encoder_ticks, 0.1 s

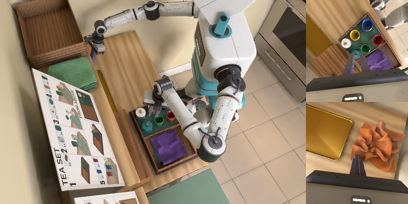R joints 78 17 -90 31 95 -55 -20, 725 -210 17, 35 21 -91, 50 -86 0, 0. L joints 107 64 -101 130 -88 84 146, 374 239 161, 14 -3 -99, -97 17 -14, 20. Torso joints 294. Base. Camera 437 776 1230, -6 -49 -87, -100 7 3
2934,2247,1024,2401,3133,1418,1825,0,3265,2779,903,3533,1050,3003,3706,20,294,0,0,2048

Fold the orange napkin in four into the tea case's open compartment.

2932,2246,1023,2402,3130,1421,1833,0,3265,2778,903,3532,1050,3003,3706,20,294,0,0,2048
